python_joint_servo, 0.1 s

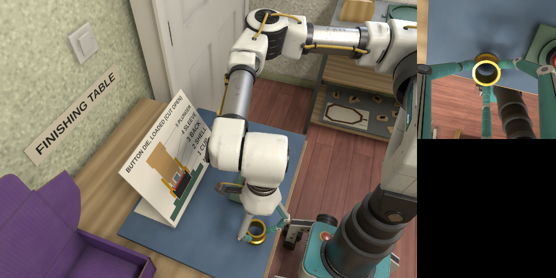R joints 102 -11 -92 93 -85 86 27, 311 242 63, 0 0 -100, -24 -97 0, 42, tips 0 -27 199, 23 14 199, -24 14 199. Torso joints 272. Camera 244 559 772, 31 -57 -76, -91 -42 -6
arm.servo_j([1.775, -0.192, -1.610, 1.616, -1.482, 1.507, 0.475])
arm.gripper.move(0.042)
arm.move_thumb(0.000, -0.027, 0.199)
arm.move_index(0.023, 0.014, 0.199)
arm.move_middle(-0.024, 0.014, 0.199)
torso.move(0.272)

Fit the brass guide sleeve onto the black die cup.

arm.servo_j([1.815, -0.068, -1.564, 1.703, -1.439, 1.550, 0.442])
arm.gripper.move(0.027)
arm.move_thumb(0.000, -0.011, 0.195)
arm.move_index(0.002, 0.001, 0.192)
arm.move_middle(-0.003, 0.001, 0.192)
